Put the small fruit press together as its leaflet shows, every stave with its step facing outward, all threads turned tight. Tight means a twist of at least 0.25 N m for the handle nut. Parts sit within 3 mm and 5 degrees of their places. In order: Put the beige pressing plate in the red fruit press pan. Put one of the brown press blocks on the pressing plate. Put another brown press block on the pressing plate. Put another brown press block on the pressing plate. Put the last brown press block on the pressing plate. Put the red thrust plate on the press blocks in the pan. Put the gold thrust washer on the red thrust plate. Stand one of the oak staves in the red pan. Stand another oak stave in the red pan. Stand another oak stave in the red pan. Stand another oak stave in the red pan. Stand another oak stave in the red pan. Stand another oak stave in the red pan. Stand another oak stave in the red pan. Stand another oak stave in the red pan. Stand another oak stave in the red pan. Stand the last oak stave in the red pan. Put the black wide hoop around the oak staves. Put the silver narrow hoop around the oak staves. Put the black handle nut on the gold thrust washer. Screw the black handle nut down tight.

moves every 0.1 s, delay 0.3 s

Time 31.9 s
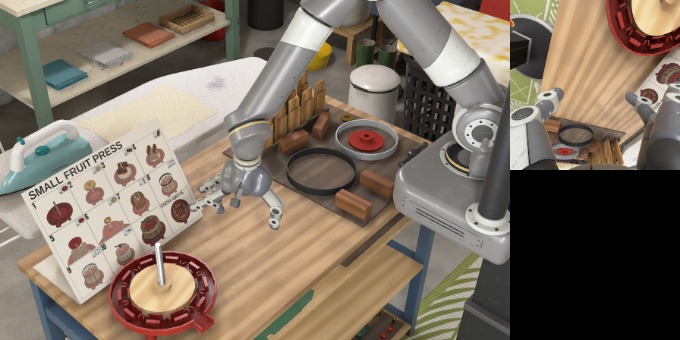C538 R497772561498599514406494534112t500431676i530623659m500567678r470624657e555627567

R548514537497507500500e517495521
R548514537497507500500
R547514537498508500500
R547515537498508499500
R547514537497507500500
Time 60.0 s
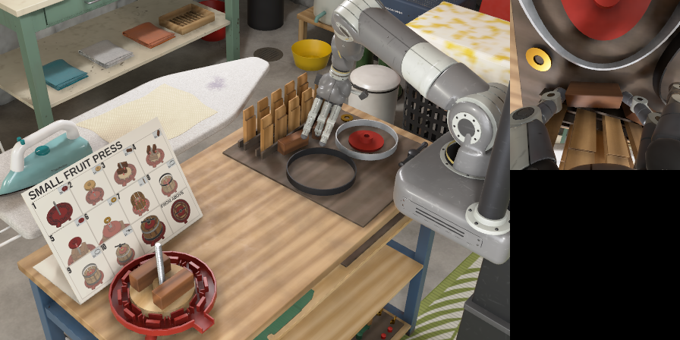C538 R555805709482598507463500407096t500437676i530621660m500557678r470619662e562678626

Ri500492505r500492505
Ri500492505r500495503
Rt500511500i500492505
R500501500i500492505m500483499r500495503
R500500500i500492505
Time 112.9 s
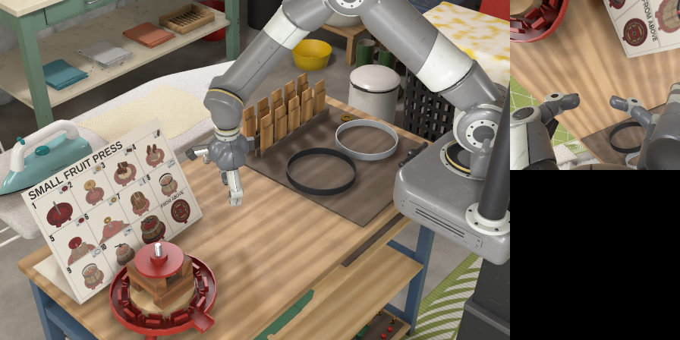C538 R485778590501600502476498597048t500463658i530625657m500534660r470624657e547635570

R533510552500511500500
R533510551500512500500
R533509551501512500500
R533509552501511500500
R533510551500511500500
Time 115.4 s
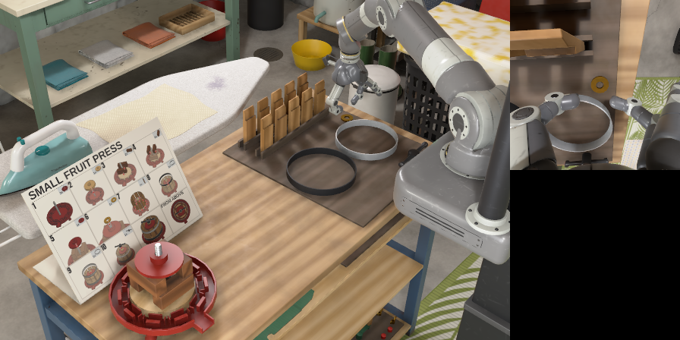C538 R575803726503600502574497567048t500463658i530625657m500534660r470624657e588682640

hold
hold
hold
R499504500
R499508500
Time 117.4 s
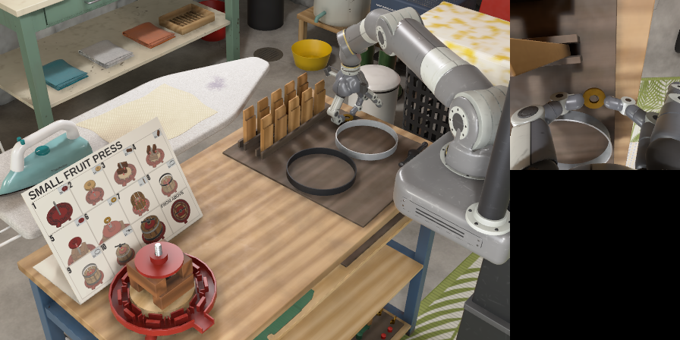C538 R576814728503600502575496566031t500470658i530621660m500525660r470621660e590696642

R500497500r500492505
R499491500i500493505r500492505
R498482497i500494504r500492505
R495478492t500504498r500492505
R488481482i500498501r500492504
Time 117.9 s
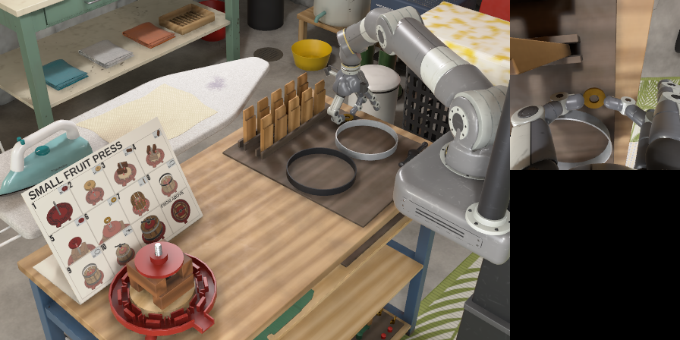C538 R576813728503600502575496566031t500470658i530611668m500525660r470609669e590695642

R481487471i500498501
R475490461
R471490454i500497501r500497501
R469489451
R468489450i500497502r500498501
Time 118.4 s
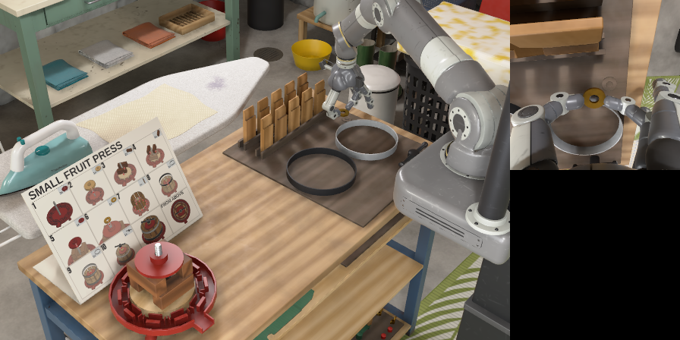C538 R569803718502600503575496566031t500470658i530605672m500525660r470598675e585679639

R468490449i500495502
R468490450
R468489450e483474473
R468489450i500497501
R468490450
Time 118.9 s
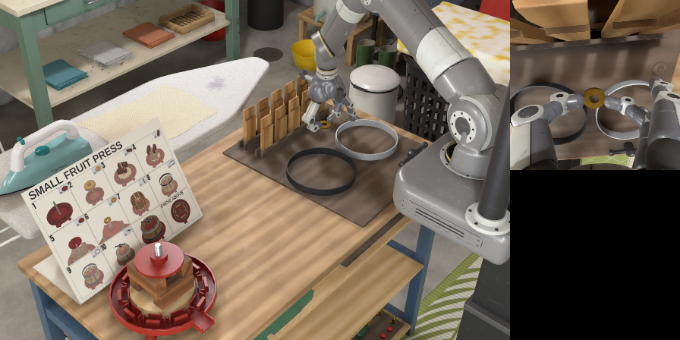C538 R552797691503600503575496566031t500470658i530599675m500525660r470595676e573659626

R468490450
R468490450
R468490450
R468490449
R469489450
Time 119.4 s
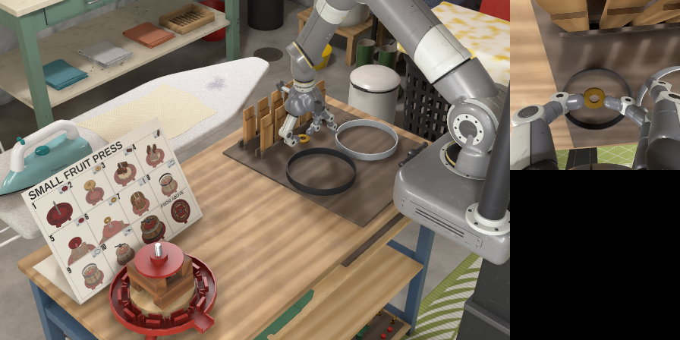C538 R533791663503600503575496566031t500470658i530595676m500525660r470595676e562646609

R469489450
R468490450
R467490450e491492468
R468490450e493492469
R469490450
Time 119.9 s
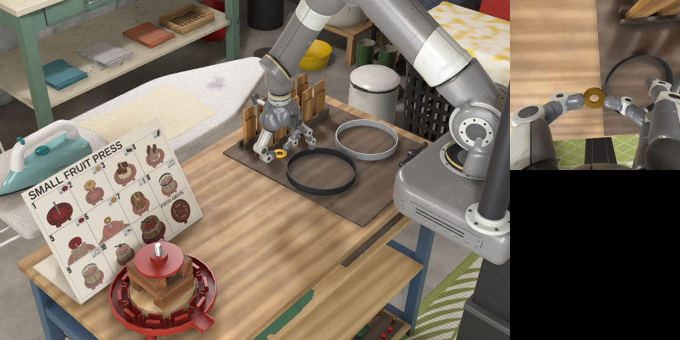C538 R515784635503600503575496566031t500470658i530595676m500525660r470595676e554638590

R468490450
R468490450
R468489450
R468489450
R468490450
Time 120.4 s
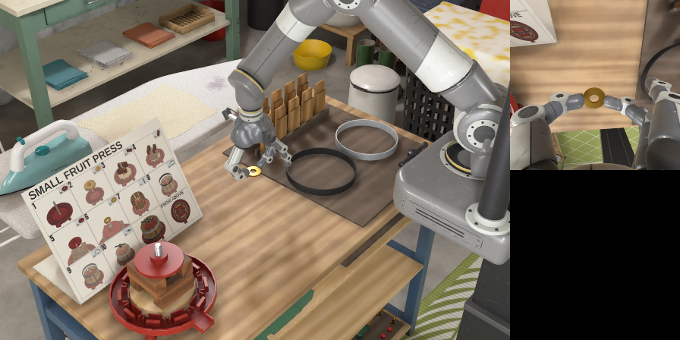C538 R497778608503600503575496566031t500470658i530595676m500525660r470595676e548635571

R468490450
R468490450
R469490450
R469490450
R468490450e493510479
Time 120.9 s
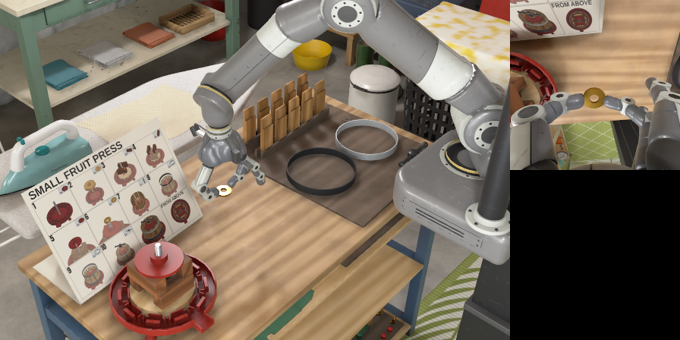C538 R478772580503600502575496566031t500470658i530595676m500525660r470595676e544635554

R468490450e492513480
R468490451e492515479
R469490451e491518479
R472491456e491518482
R476493462
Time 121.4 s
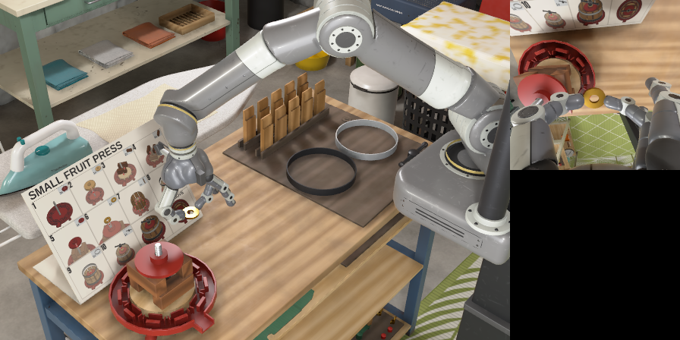C538 R462766555503600502575496566031t500470658i530595676m500525660r470595676e540641540

R482499472
R488506481
R494510491
R497510497
R500507500
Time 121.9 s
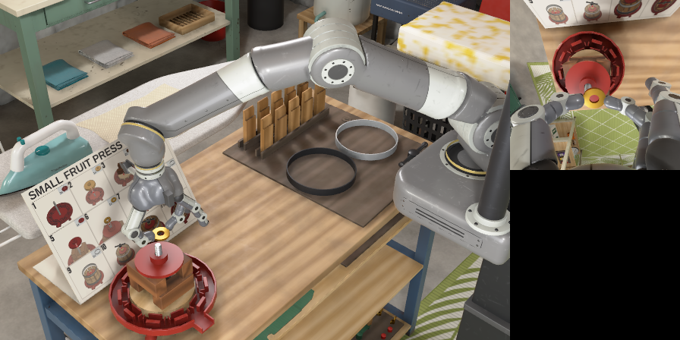C538 R447762532503600503575496566031t500470658i530595676m500525660r470595676e535651531

R500503500
hold
hold
R500503501
R499507501
R499509501
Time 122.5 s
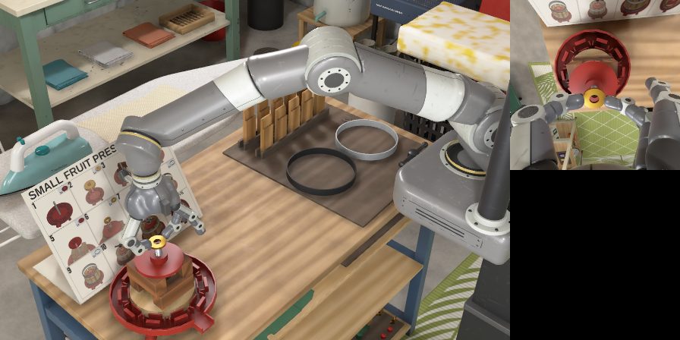C538 R446766530503600502575496566031t500470658i530595676m500525660r470595676e533655530

R500510500
R501511500
R500512500
R500511500m500494498
R500509500
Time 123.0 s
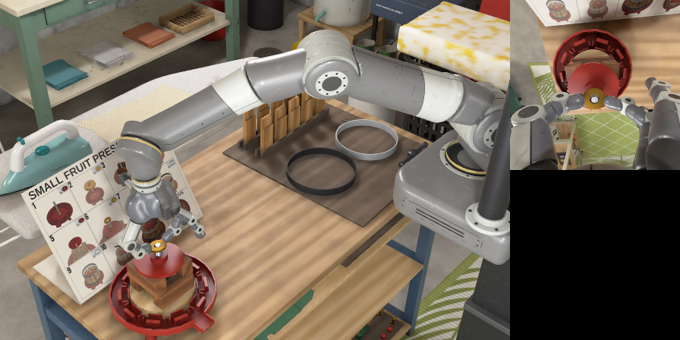C538 R445769530503600502575496566030t500471658i530595676m500524660r470595676e532657530

hold
R500502500t500503499
R500502500
hold
R500502500500500499500t500502499m500495498
Rt500501500m500498500
Rt500499500m500501500
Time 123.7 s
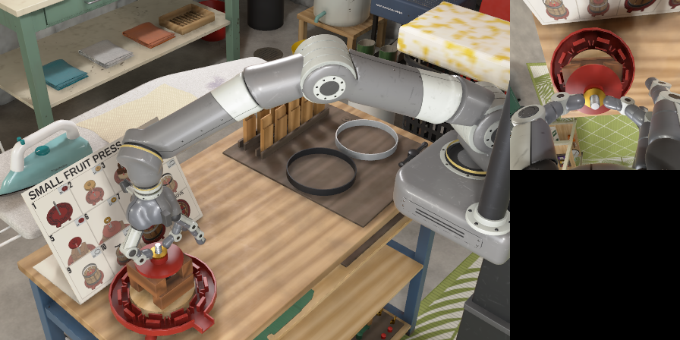C538 R445773530503600502575497566029t500472657i530595676m500524660r470595676e531659530

Rt500497500m500502500
Rt500496500m500504500
Rt500495500m500505500
Rt500494500i500514493m500508500r500514492
Ri500520489r500517491
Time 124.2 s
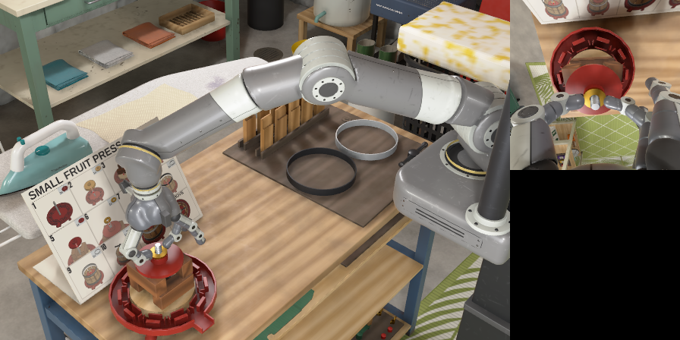C538 R445774530504600502575496566031t500470657i530595676m500525660r470595676e531660530

Ri500520488r500517490
Ri500515489r500515490
Rt500499501i500511491r500513490
Rr500510492
hold
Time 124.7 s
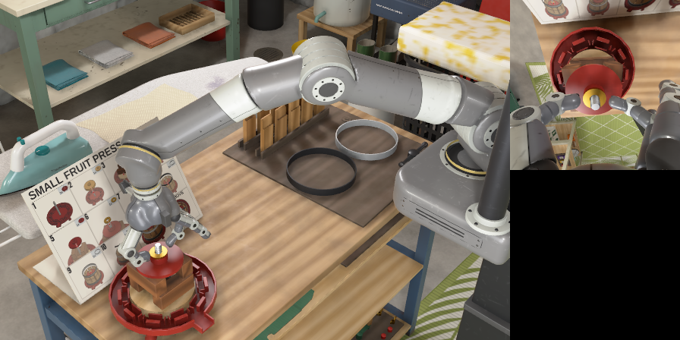C538 R445774530504600502575496566046t500464657i530615665m500533660r470612667e531660530

Ri500502498
Rr500502499
R500500500
R500496500
R500490500
R501482500r500502498
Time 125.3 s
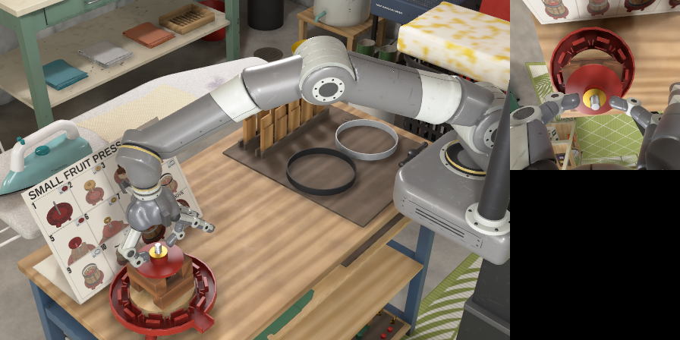C538 R445774530504600502575496566047t500463658i530624657m500534660r470625657e531660530

R501477501r500502498
R500480500
R500488500
R500495500r500503497
R500499500
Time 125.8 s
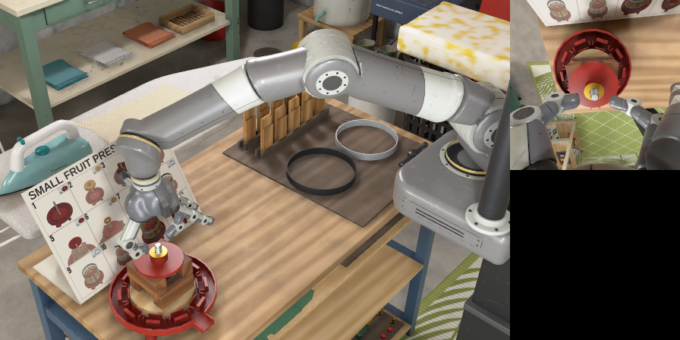C538 R445767530503600502575496566047t500463658i530624657m500534660r470623659e533656530

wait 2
Rm500501500
Rt500494507m500507507
Rt500478517m500524516
Rt500460519m500543518
Rt500453511m500546510
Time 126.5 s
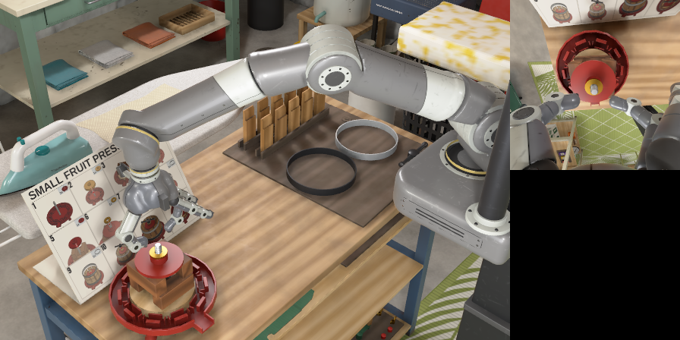C538 R445762530504600502575496566047t500463658i530624657m500534660r470623659e534654530

Rt500468503
Rt500483498m500514498
Rt500492498m500504499
hold
R500500501t500502499m500496500r500502498
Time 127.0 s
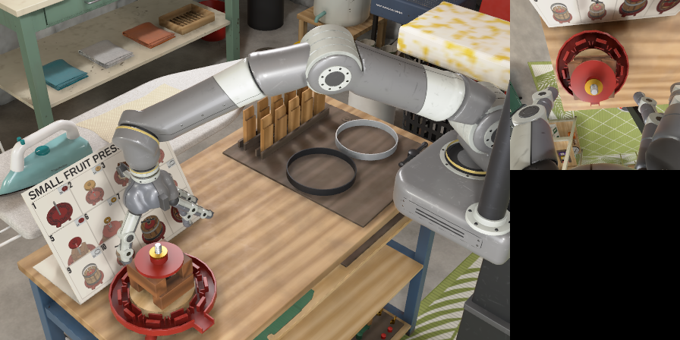C538 R445762530504600502575496566148t500415678i530624657m500586679r470623659e534654530

R502499504500501500500t500511499m500488500
R504497509500502500500m500488500
R508499519500505500500t500510499m500489499
R513501530500508500500t500508500m500489500
R518503542500510500500t500508500m500488500
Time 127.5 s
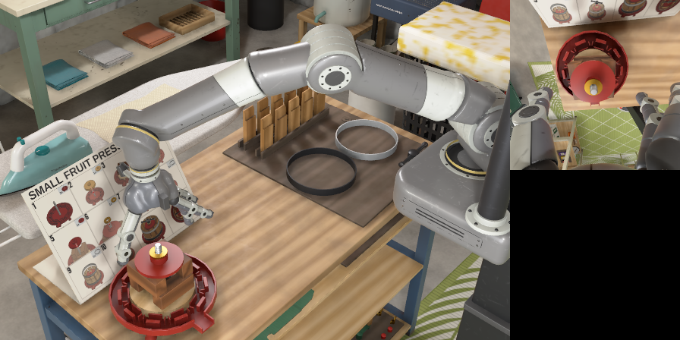C538 R446762531504600502575496565148t500413677i530624657m500584678r470622660e534654530

R522503551500512500500t500507500m500488500
R524504556500514500500t500507500m500488500
R525504557500514500500t500507500m500488500
R525504558500514499500t500508500m500488500
R525504558500514499500t500509500m500488500
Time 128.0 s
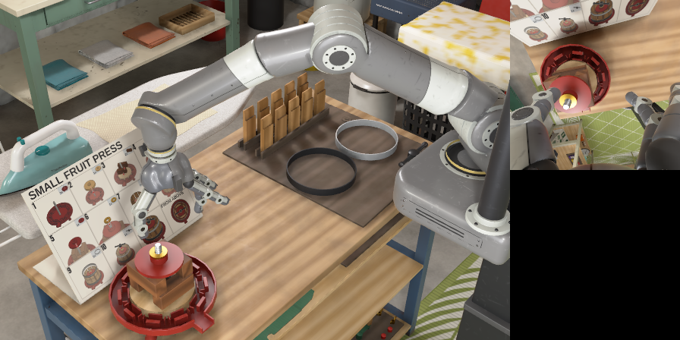C538 R454762549504600502585496552115t500427676i530624657m500565678r470622660e537646537

R525504557501514500500t500509500m500488500
R525504558501514500500t500510500m500488500
R525504557500515499500t500510500m500488500e504496527
R525504558500515499500t500510500m500488500
R525504559500514500500t500509500m500488500
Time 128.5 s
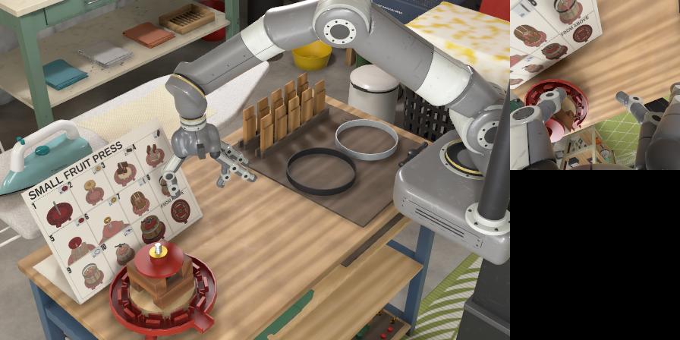C538 R468764581504600501596496527087t500437676i530624657m500547678r470622660e541640549

R525504557501514500500t500511500m500488500
R525504557501514500500t500512500m500489500
R525504557500514500500t500512500m500495500
R525504558500514500500t500512500m500496500
R525505558500514500500t500513500
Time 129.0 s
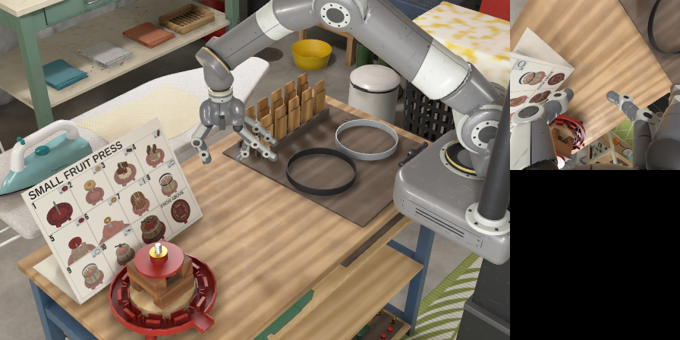C538 R483766613504600500600496499055t500451676i530624657m500529678r470622660e542639564

R524504557500514500500t500513500
R525504558501514500500t500502499m500497499
R525504558501515500500t500503498i500497503m500493498r500501499
R525505557500515500500t500502500i500501500m500499500r500503497
R525505558500514500500t500505499i500499501m500497499r500502498
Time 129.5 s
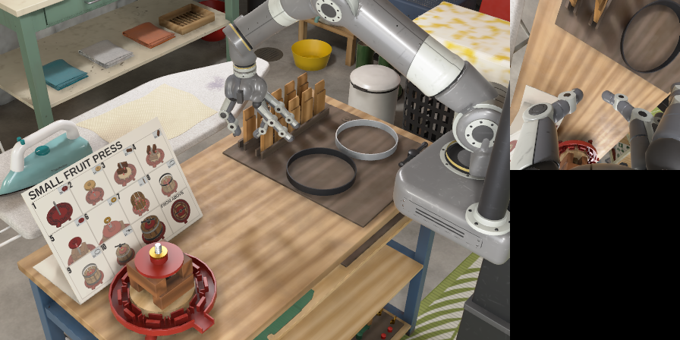C538 R495768642504600498597495475033t500466676i530624657m500522678r470622660e543645581

R525504557501514500500t500507499i500494505m500495498r500499501
R523504554501513500500t500502500i500500499m500503501r500504496
R521505547501511500500i500504496m500502501
R516508537501509501500t500501501m500506502
R511511526500507501500r500503497
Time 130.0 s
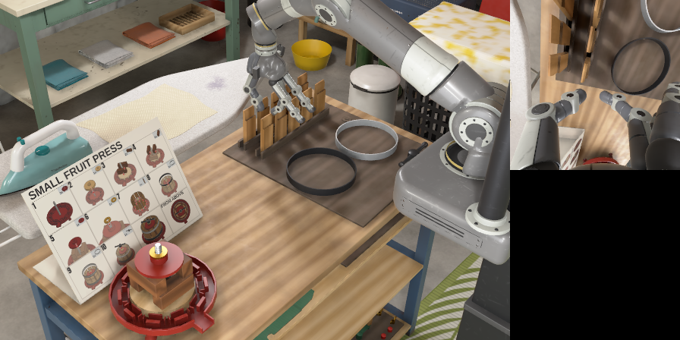C538 R511770677505600497584495446020t500473675i530620661m500517676r470620661e546656600

R506513513i500506495
R502512505501501500500i500503497r500503497
R500507501i500505496r500503497
Rr500503497
Rr500503497
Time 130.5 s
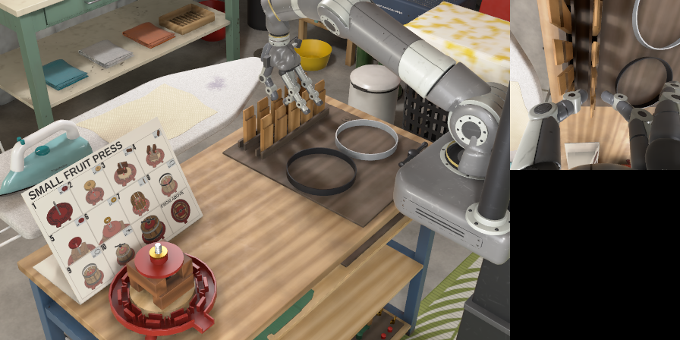C538 R519774695504600496575494434023t500475676i530620661m500522678r470619662e551668613

Rr500503497
Rr500504496
hold
R500501500r500506495
hold
hold
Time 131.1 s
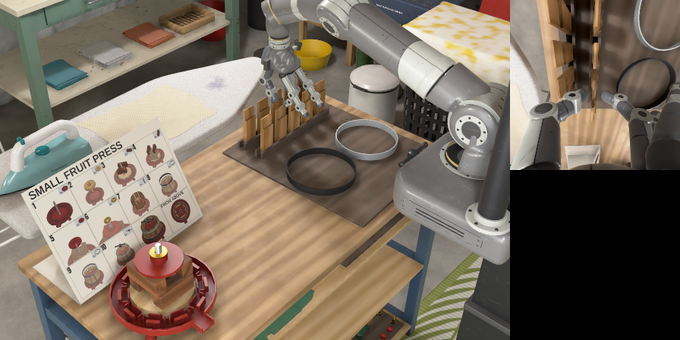C538 R519776695504600497575495434023t500476676i530624657m500522678r470615665e550669613

Rr500505496
Rr500505496
Rr500505496
Rr500504496
Rr500503497
hold
